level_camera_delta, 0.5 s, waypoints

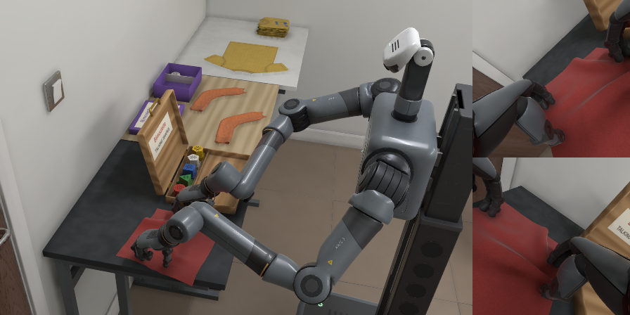R -95 1086 1186, -3 100 -2, -92 -2 40, 43, tips 16 16 123, 26 75 124, 6 77 123, -13 40 63. L -177 1086 1014, -1 100 3, 92 2 -40, 54, tips 16 -10 124, 27 -80 125, 6 -79 124, -13 -41 64. Base. Camera 1102, 3 58 81, 100 -5 0

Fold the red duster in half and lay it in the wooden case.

R494507505501500501496t501502500i500501500m500500501r500500502 L494509503501500501472t501481498i500507499m500507499r500500496 B500500500
